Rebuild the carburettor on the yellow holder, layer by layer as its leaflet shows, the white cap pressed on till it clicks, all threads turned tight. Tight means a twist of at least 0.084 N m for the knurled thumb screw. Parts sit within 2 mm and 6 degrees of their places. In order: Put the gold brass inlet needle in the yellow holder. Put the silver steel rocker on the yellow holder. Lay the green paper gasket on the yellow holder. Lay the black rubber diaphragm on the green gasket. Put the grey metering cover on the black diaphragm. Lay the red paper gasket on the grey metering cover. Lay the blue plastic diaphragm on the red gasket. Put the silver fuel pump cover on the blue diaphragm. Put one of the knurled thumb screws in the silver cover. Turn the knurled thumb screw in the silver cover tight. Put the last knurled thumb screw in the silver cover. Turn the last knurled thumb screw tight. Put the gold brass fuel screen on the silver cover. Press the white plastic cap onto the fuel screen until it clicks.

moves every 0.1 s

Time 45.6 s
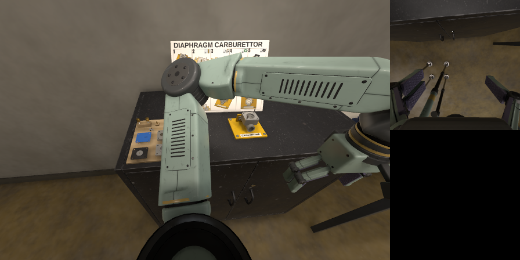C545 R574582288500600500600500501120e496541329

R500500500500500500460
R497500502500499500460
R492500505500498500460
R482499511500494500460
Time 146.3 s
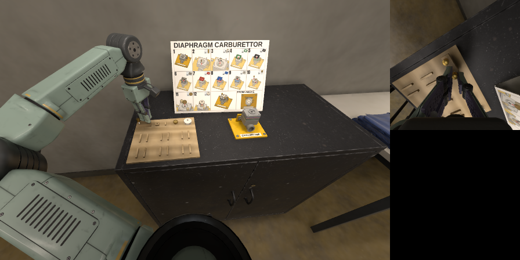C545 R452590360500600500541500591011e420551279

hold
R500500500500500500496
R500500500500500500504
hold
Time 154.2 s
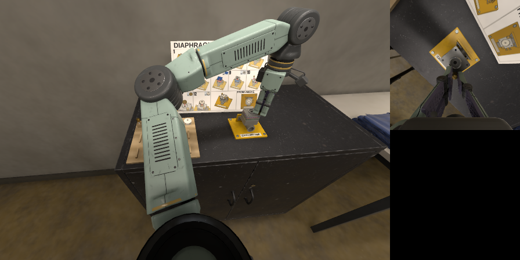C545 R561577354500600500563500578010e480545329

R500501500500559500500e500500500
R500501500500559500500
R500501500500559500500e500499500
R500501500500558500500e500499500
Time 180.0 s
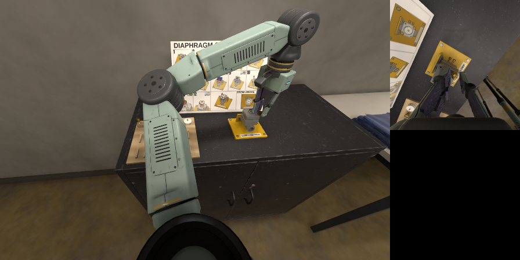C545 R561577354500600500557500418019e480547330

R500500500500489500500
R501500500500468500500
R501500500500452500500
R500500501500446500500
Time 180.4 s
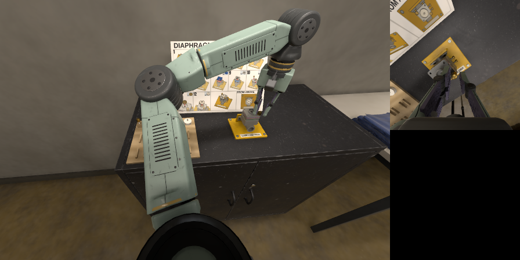C545 R561577354499600500589500454019e480545329

R499500501500446500500e496482491
R499500501501446500500
R500500500501444500500
R501500500500445500500e499494496
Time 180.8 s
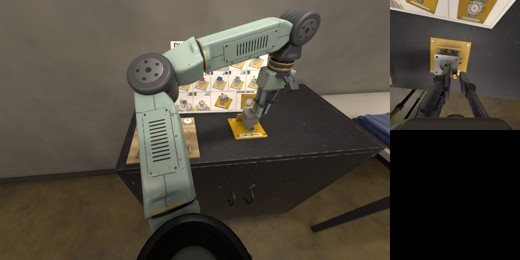C545 R561577354499600500595501530019e479537325

R500500500500446500500e499499499
R500500500500446499500e499499499
R500500500501446500500e499499499
R499500500500446500500e499501500
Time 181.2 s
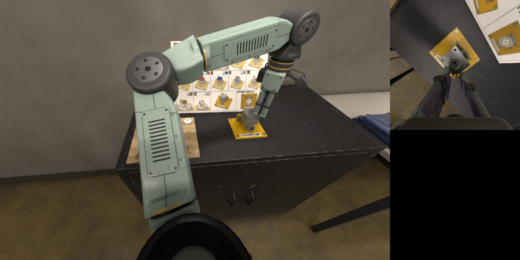C545 R561577354499600500548500588019e479536325

R500500501500446500500e499502501
R500500501500445500500
R500500500501446500500e500500500
R499499500501445500500e499500500
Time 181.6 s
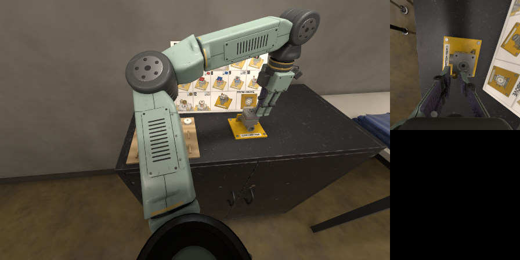C545 R561577354499600500473500596019e479536324

R499500500500446500500e499505502
R499500500500444500500
R500500499500445500500e499501500
R500500499500445500500e499500500
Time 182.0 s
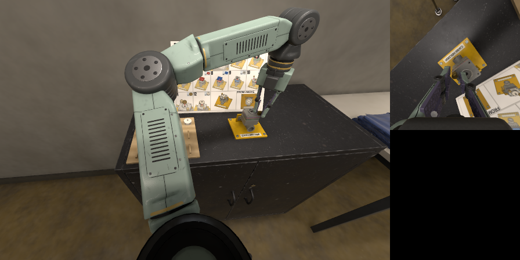C545 R561577354500600500413500549019e478536324

R500501500500446500500e500504502
R500500500501446500500e500500500
R500500500501445500500e500499499
R500500499500445500500e500498499
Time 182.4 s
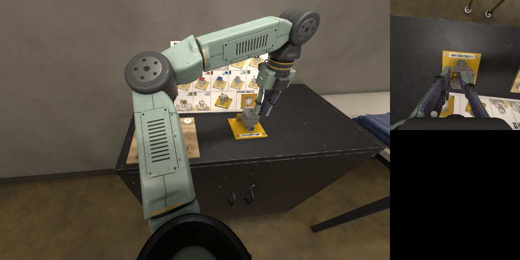C545 R561577354500600500404500473019e478536324

R500500500500446500500e500500500
R500500500500446500500e500501501
R500500500500445500500
R500500499500445500500e500498499
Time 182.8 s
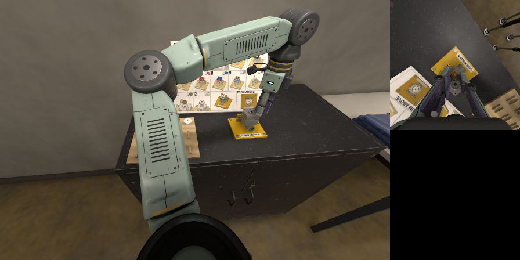C545 R561577354499600500450500414019e478536324

R500500500500456500500e500502501
R501501500500477500500
hold
hold
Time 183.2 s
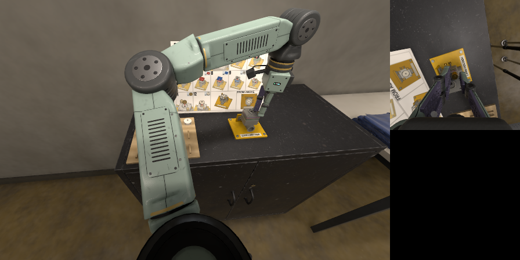C545 R561577354499600500478500403019e479536324

hold
R500500500500500500481
hold
hold
hold
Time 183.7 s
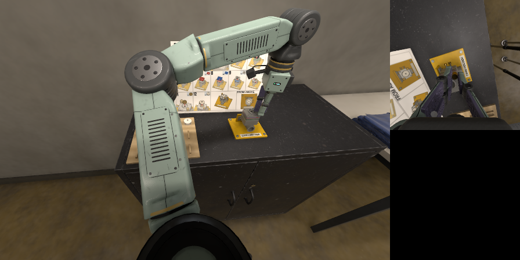C545 R561577354499600500478500403011e479536324

hold
hold
R499500500500512500500
R500500500500533500500
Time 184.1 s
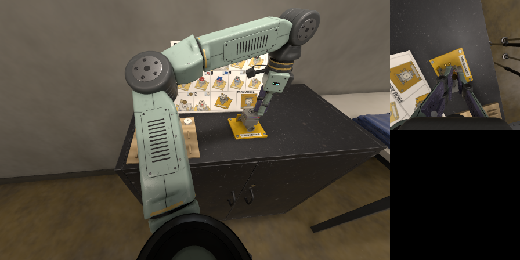C545 R561577354499600500467500406010e478536324

R500500500500550500500
R500500500499556500500e502520510
R500500500499557500500
R500500500500555500500
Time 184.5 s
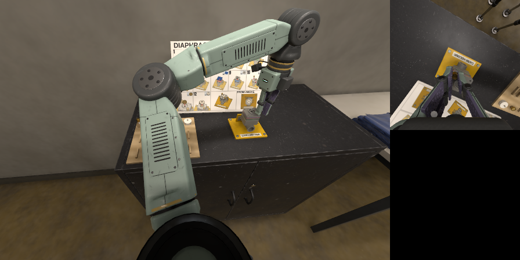C545 R561577354499600500410499457010e479543328

R500500500500556500500e500505502
R500500501499556500500
R500500501499556500500e501505502
R500500501499556500500e499499499
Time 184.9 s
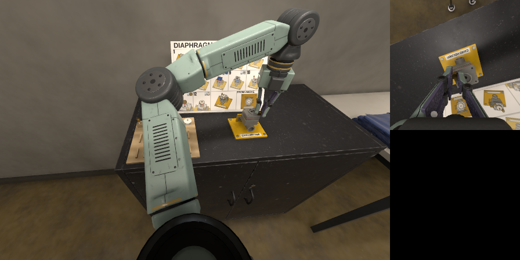C545 R561577354499600500406499534010e480546329

R500500500500556500500
R500500500500557500500e499497499
R500500500500556500500e499498499
R500500500499555500500
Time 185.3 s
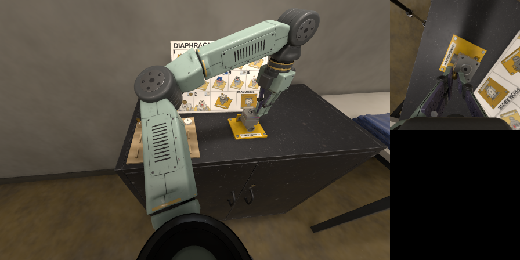C545 R561577354499600500458499591010e479545329

R501500500499555500500e501500500
R501500500499557500500
R501500500500556500500e499496498
R500500500500555500500e499498499
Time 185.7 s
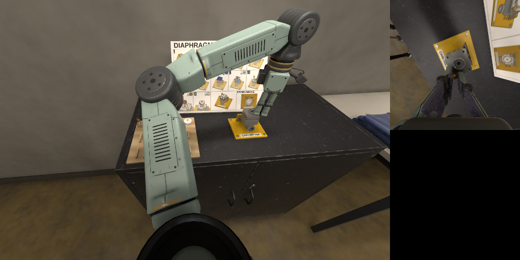C545 R561577354499600500536500593010e480545329

R500500500500557500500
R500499500500557500500e500499500
R501499500499555500500
R500499500499556500500e499499499
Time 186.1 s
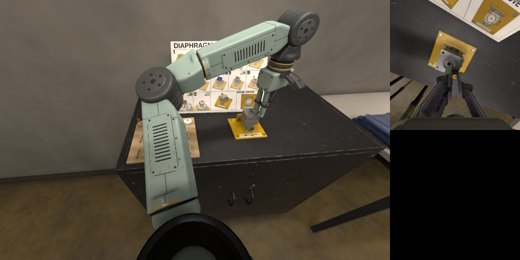C545 R561577354499600500592501540010e480546329

R500499500500557500500e500498499
R500499500500556500500
R500499500500553500500e499496498
R500500500500547500500
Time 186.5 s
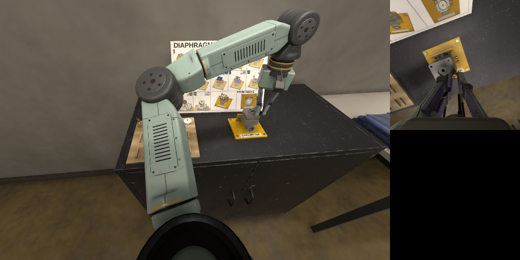C545 R561577354500600500594500465011e480546329

R500500500500539500500
R500500500500531500500
R500500500500524500500
R500500500500519500500
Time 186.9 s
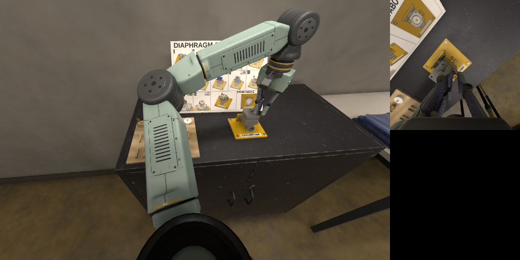C545 R561577354500600500572500430010e480547330

R500500500500515500500
R500500500500511500500
R500500500500507500500
hold
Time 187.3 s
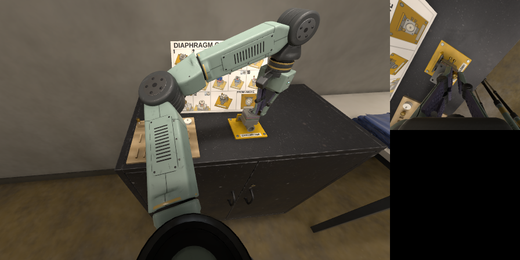C545 R561577354500600500562500421010e481549330

hold
R500500500500500500510
R500500500500500500508
hold
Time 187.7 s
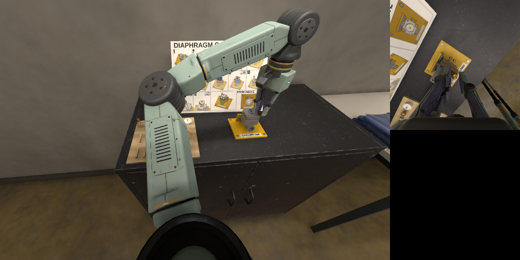C545 R561577354500600500562500421018e481549330

hold
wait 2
R500493500
R499486500500500500506
R490480500500497500500
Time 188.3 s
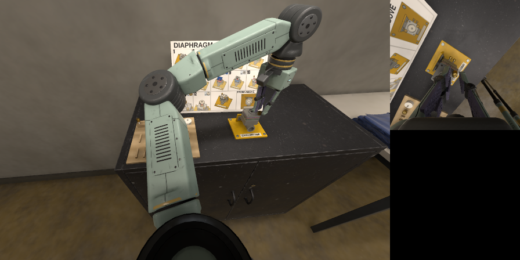C545 R561574354500600500562500421019e481547330

R479480501500494500500
R462487502500489500500
R450497502500486500500e455490480
R444503503500484500500e448487473
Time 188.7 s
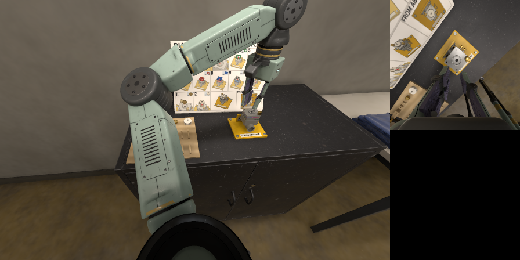C545 R547569355500600500572500431024e470544325

R442504503500483500500e451492472
R443504502500483500500
R442505503499483500500
R443504503499484500500
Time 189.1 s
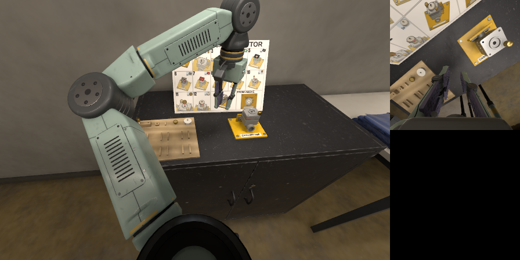C545 R523571356500600500587500450024e450543314

R443504502500484501500
R443504502500483501500e467496466
R444503502500483501500e471489462
R443503503500483501500e474493464
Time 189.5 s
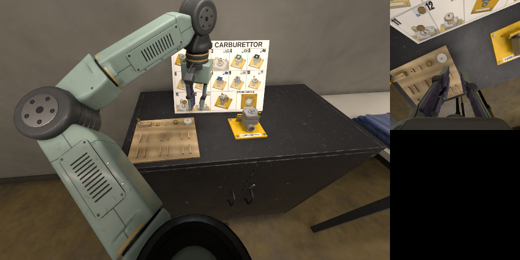C545 R500573357500600500596500472024e436543300

R443504503500484500500e477502470
R443504503499484500500e479506473
R443504502500484500500e482506475
R443504502500483501500e484505475
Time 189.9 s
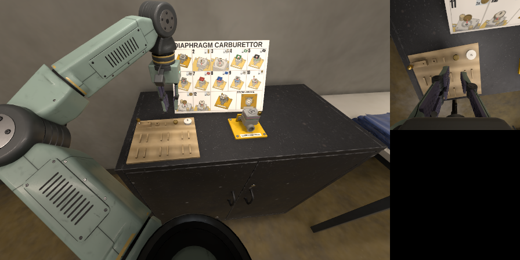C545 R476574358501600500600499495024e427545288

R443504503500483501500e487504477
R442504503500483501500
R444505503500484500500
R454511502500487500500
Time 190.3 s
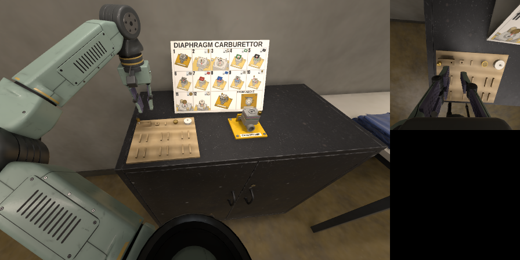C545 R453576359500600500598500519024e422547280

R466517501500490501500e494502487
R482518501e497496489
R494514500e499494492
R500510500
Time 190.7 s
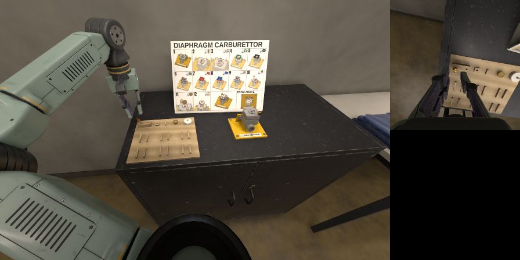C545 R443583359500600500596500527024e421547276

R500506500
hold
hold
hold
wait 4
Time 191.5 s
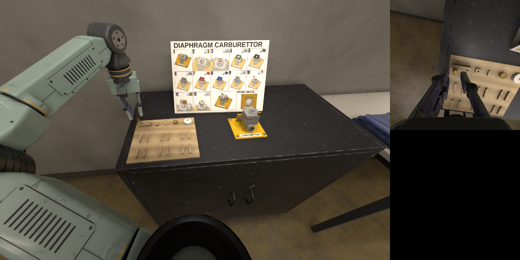C545 R443584359500600500596500527024e420547275

R501505500
R501509501
R500512501
R500511500
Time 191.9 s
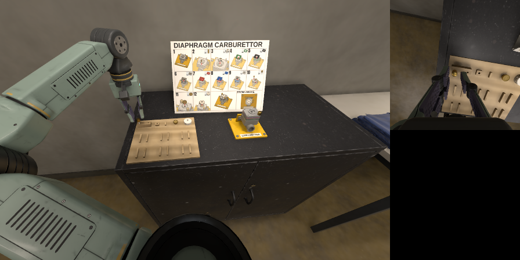C545 R443588359500600500596500527024e420549275

R500509500
R500506500
R500504500
R500503500
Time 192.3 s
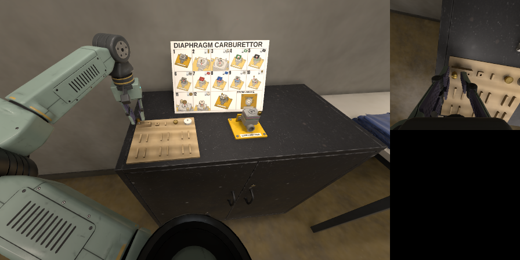C545 R444590359500600500596500527024e419550275

hold
hold
R500500500500500500483
hold
hold
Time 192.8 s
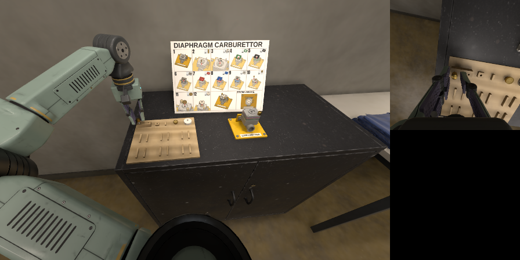C545 R443590359500600500596500527020e419550275

hold
hold
hold
hold
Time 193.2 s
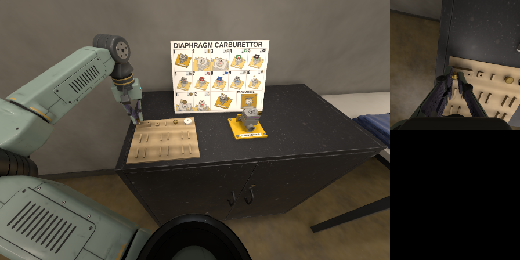C545 R443590359500600500596500527011e419550275

R500500500500500500496
R500500500500500500504
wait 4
R500493500
R500486500500499499500
R501480500500493500500
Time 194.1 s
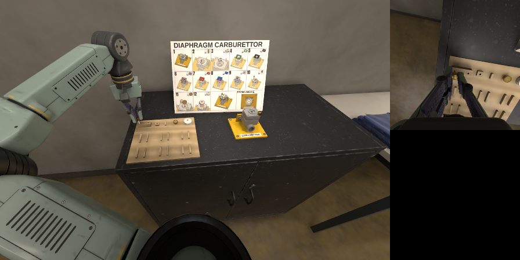C545 R443588359500600500596500528011e420549275

R501478500500485500500
R502480500500473500500
R503484500500463500500
R505487500500458500500
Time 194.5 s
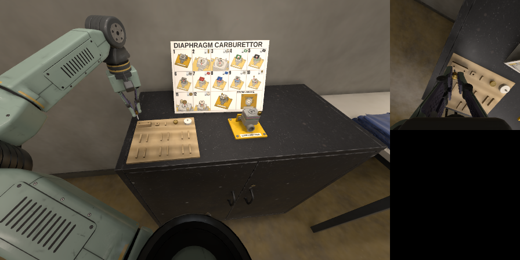C545 R444580359500600500581500559011e422543275

R507488500500457500500e509479497
R510490500500457500500e510479497
R512492500500457500500e506489500
R513494501500457499500e503497503
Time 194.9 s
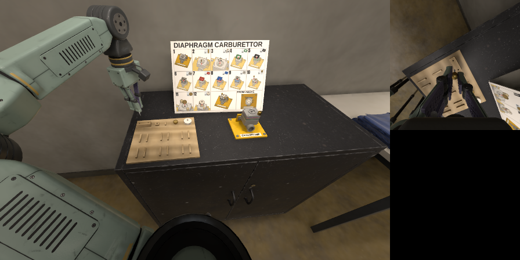C545 R447576359500600500540500592011e425536275

R514496501500456499500e501501505
R514497501500457500500e501501505
R515498500500458500500e503498504
R514498500500457500500e502500505
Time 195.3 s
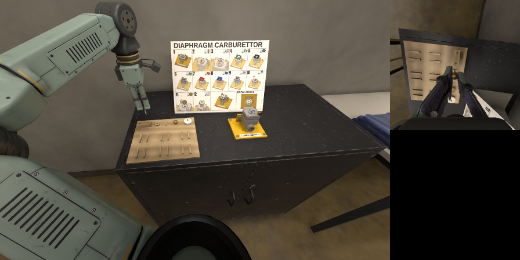C545 R454574360500600500472500596011e426536276

R514498500500456500500e503497504
R514498501500457500500e502500505
R515498500500456500500e503498505
R515499500500457499500e501503506
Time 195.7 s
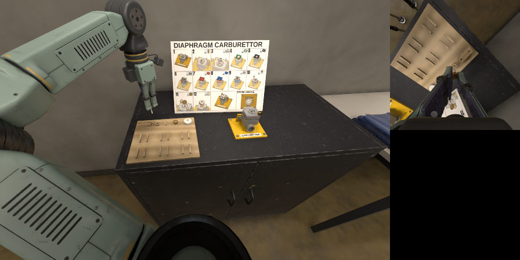C545 R460573360500600500421500561011e427535278

R514498500500457499500e503499505
R514499501500457499500e502503507
R514498501500457500500e503499506
R514499500500457500500e504497505
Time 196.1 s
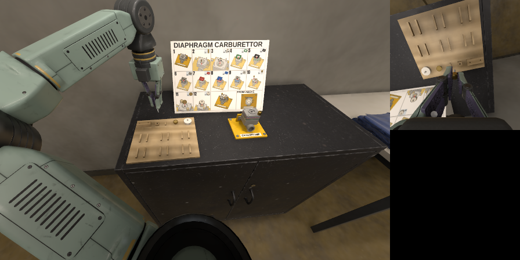C545 R466573360501600500400501505011e428535281

R515498500500457500500e504497506
R516498500500459500500e505497506
R516498501500463500500e504501509
R511499500500477500500e502503507
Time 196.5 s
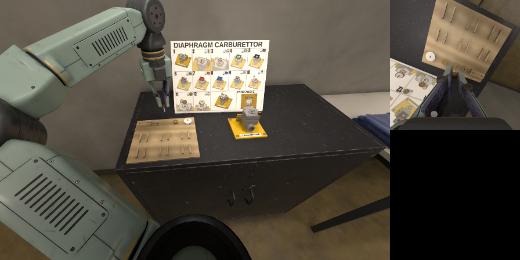C545 R471572360500600501411500454011e430534283

Re500503504
R500500500
R500500500500500499500
R504499500
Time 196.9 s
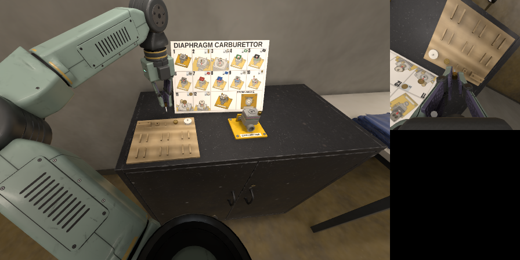C545 R473572360500600501418501443011e430535284

R523497501
R544494501500500501500
R556494501e519500531
R557493501e521503533
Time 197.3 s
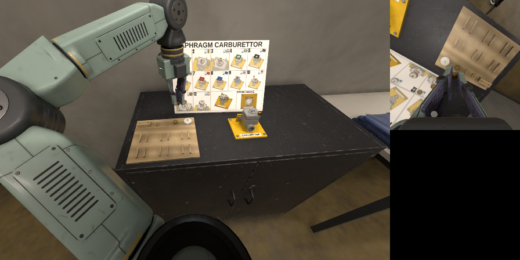C545 R488570360499600501418500442010e435533291

R557494502
R556493502
R558493501500500499500e530501532
R556493501e531505533
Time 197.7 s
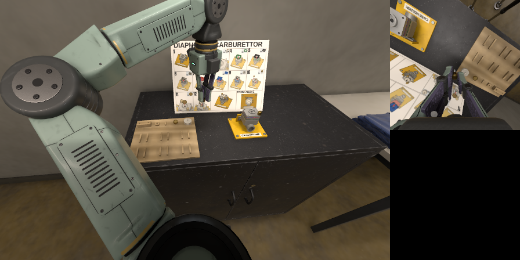C545 R511567361500600500418500442010e447532304

R556494502
R557493501
R556493501e540498524
R555495502e542506527
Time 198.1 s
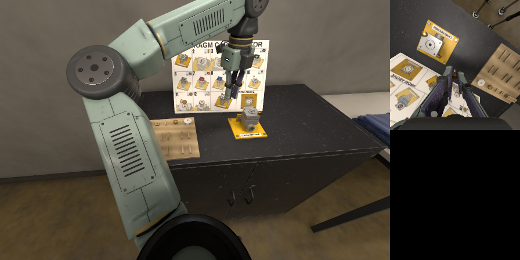C545 R535564361500600500418500442010e463531315

R545503502e534508521
R533511501
R519514500
R506514500
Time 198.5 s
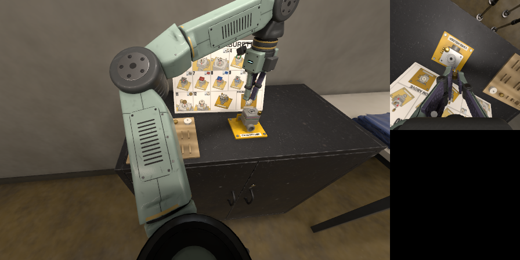C545 R550567362500600500418500442010e474534321

R500510500
R499505500
R500502500
hold
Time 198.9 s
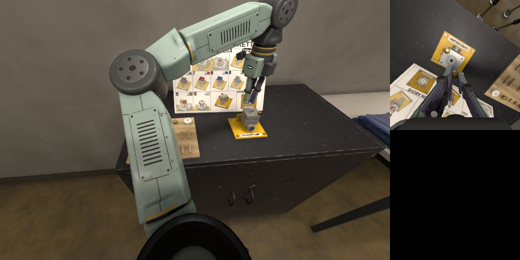C545 R550570362500600500418501442011e473535322

hold
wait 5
R500500500500500501500
R500501500
R500502500500500501500
